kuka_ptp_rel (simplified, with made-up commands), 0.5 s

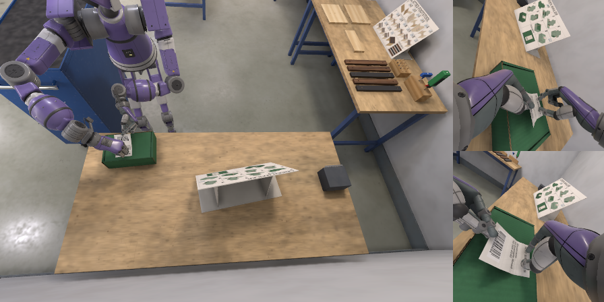R joints 111 40 -106 79 120 -39 -46, 575 -112 101, 2 5 -100, 39 92 5, 8, tips 15 30 124, 15 63 125, 6 43 74, -10 40 66. L joints 57 7 -77 106 148 94 -1, 488 -93 125, 82 -53 -20, -42 -81 41, 0, tips 8 -50 121, 18 -43 123, 6 -44 74, -10 -41 66. Torso joints 444. Base. Camera 1120 183 1039, -41 19 -89, 28 96 8

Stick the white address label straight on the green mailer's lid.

R: PTP_REL {A1 -1.30, A2 -0.48, A3 0.16, A4 -0.81, A5 -0.06, A6 0.59, A7 -0.72}
R: GRIP(8.4)
L: PTP_REL {A1 -0.25, A2 -0.09, A3 0.42, A4 -0.15, A5 0.34, A6 -0.07, A7 -0.57}
